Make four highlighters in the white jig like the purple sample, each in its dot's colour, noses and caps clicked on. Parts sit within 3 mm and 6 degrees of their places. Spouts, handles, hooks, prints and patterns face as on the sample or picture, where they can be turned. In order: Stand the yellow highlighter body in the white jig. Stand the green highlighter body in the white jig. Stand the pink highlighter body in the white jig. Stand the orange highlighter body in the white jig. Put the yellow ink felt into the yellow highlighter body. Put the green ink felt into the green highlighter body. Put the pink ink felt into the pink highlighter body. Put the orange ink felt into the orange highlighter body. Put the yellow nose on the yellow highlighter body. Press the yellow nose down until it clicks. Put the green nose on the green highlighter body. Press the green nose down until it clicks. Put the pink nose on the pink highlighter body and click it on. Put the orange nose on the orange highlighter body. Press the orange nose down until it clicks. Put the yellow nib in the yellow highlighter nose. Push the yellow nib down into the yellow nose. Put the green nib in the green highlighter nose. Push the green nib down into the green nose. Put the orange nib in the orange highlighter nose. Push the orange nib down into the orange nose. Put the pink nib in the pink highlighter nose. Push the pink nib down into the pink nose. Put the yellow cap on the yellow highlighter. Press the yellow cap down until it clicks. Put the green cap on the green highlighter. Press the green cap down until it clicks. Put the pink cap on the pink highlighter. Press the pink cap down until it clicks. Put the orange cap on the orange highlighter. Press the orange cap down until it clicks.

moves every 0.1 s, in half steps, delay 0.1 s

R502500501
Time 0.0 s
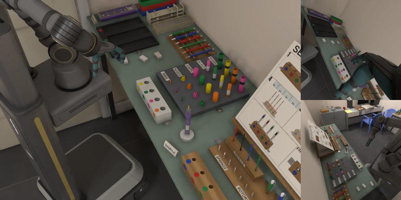C545 R465652442500600500571500570081t513490603i518589604m503590605e394605477

Rm500499500
Ri498500500m500484499
Ri496500500m500463488
Ri496500500m501452468
Ri497500500m502463463
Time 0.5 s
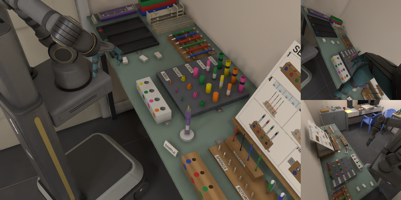C545 R465652442500600500571500570074t513490603i515589604m503564600e394605477

Rm502482471
Rm501495487
Rm500498494
Rm500500496
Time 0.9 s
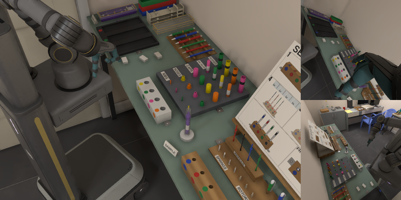C545 R465652442500600500571500570061t513490603i513589604m505537566e394605477

B498496496
B494487485
B488474471
B482462457
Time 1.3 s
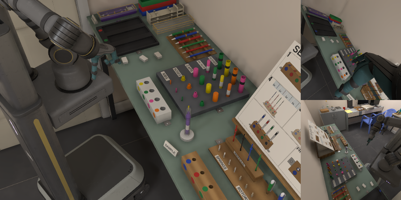C545 R465651437501600500573500568061t513489603i513589604m505537563e394605475

B476454447
B473448440
B472446437
B472446438
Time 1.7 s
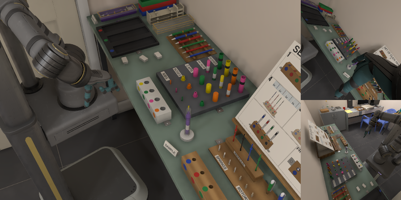C545 R464652406500600500583500555061t513489603i513589604m505537563e400605457

B474451442
B478458451
B484468463
B491479476
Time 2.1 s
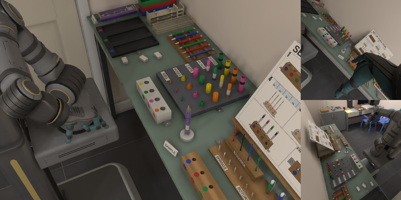C545 R458652376500600500591499541061t513489603i513589604m505537563e403605436

hold
hold
hold
hold
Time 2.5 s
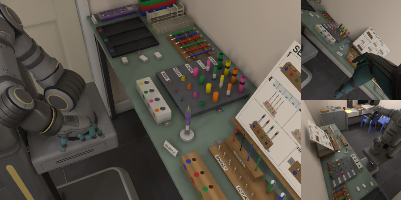C545 R457652372500600500592500539061t513489603i513589604m505537563e404605431

hold
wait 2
R502504501
R502516501e500516500
R502532501e500534500
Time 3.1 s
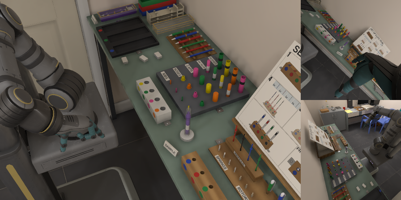C545 R456652372500600500592500539061t513489603i513589604m505537563e404605431

R503548499e500548500
R503558499e500550500
R503560499e500550500
R504556502e500550500
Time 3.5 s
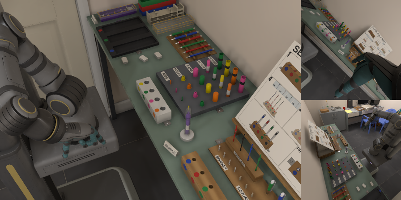C545 R456660372500600500592500539061t513489603i513589604m505537563e404612431

R504550502e500550500
R502548501e500550500
R503546499e500550500
R503546499e500550500
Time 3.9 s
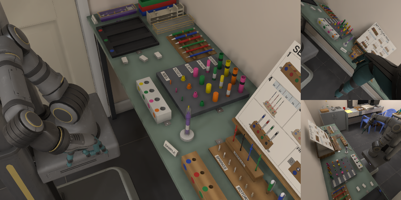C545 R456670372500600500592500539061t513489603i513589604m505537563e403621431

R502544501e500550500
R502538501e500550500
R502522501e500534500
hold
